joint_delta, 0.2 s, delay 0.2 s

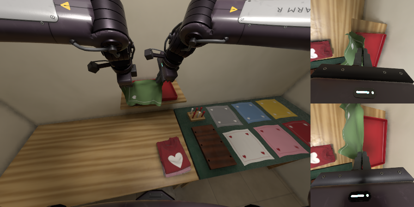R joints 134 27 -112 98 -55 20 -115, 561 -17 549, 40 32 -86, 86 18 47, 2. L joints 145 25 -120 107 -72 17 88, 532 122 546, 46 11 -88, 86 19 47, 3. Torso joints 905. Base. Head 0 45. Camera 139 -3 818, 70 0 -71, 0 -100 0

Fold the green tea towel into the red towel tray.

R502492503500498498506499 L505512499511499498500497 B523455507
